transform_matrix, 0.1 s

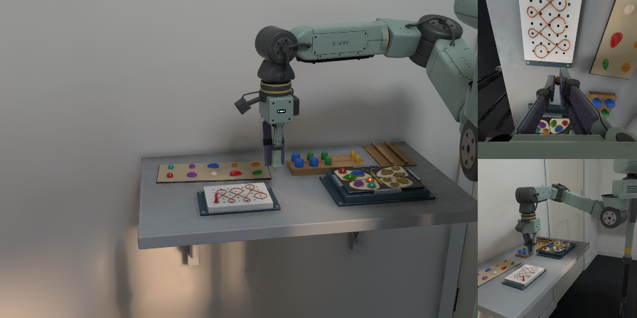R 616 198 86, 0 -1 -100, 96 -29 0, 7. Camera -326 804 537, 81 -45 -37, -48 -87 -1
matrix: 0.288 0.958 0.001 0.616 0.958 -0.288 -0.006 0.198 -0.006 0.002 -1.000 0.086; gripper: 0.007

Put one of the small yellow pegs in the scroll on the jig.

matrix: 0.288 0.957 0.002 0.602 0.957 -0.288 -0.001 0.245 -0.001 0.002 -1.000 0.081
